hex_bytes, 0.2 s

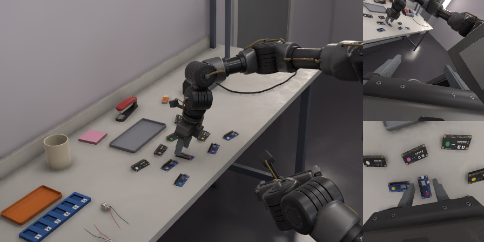R -23 942 1589, -27 95 15, 48 0 88, 46. L 221 682 1006, 20 34 92, 93 -36 -7, 110. Camera 974, -1 47 88, 100 3 0

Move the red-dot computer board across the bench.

8017FF88C800800800946800800800800800800000
